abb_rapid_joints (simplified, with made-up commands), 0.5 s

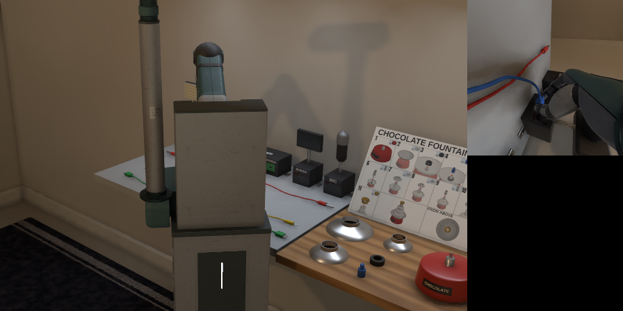R joints 0 51 105 -34 -61, 711 -22 40, 53 -53 -66, 72 70 2, 4, tips 18 34 124, 17 63 125, 6 45 63. Torso joints 602. Base. Camera -1645 136 946, 92 -10 -37, -11 -99 1
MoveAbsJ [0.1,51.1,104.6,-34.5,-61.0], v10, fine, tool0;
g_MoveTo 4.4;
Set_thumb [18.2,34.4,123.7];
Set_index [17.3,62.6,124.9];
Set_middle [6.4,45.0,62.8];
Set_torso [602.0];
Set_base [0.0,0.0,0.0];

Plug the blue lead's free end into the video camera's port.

MoveAbsJ [0.6,51.8,103.2,-34.1,-61.2], v20, fine, tool0;
g_MoveTo 0.0;
Set_thumb [18.4,63.2,111.0];
Set_index [20.8,32.4,110.9];
Set_middle [6.4,44.8,63.2];
